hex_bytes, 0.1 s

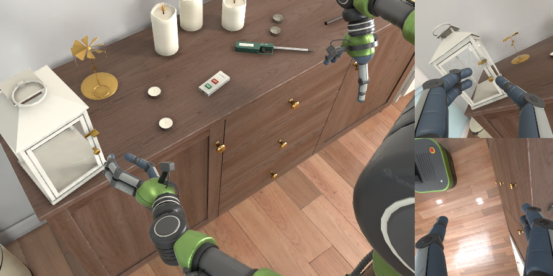R 375 801 752, 0 100 0, -37 0 93, 126, tips 0 -75 146, 12 74 147, -12 74 147. L -183 773 472, -74 -2 68, 53 60 60, 40, tips 0 29 146, 12 -29 146, -12 -28 146. Camera 925, 1 82 57, 100 -1 0

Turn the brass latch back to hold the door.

done
